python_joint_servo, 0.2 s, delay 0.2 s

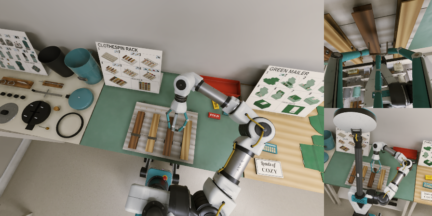R joints 122 29 -98 92 -43 105 17, 423 -33 933, -59 1 -80, -53 -76 38, 35, tips 0 -32 199, 31 17 199, 4 -1 196. Torso joints 151. Base. Camera 282 5 1634, 35 7 -93, 18 -98 0
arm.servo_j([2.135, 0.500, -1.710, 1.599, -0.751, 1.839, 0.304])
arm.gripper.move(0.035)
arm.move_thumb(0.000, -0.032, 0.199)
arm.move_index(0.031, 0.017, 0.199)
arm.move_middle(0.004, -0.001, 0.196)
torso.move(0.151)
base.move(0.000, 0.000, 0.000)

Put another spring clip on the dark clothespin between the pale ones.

arm.servo_j([2.017, 0.516, -1.659, 1.765, -0.684, 1.764, 0.240])
arm.gripper.move(0.020)
arm.move_thumb(0.000, -0.022, 0.197)
arm.move_index(0.018, 0.004, 0.195)
arm.move_middle(0.006, -0.002, 0.194)
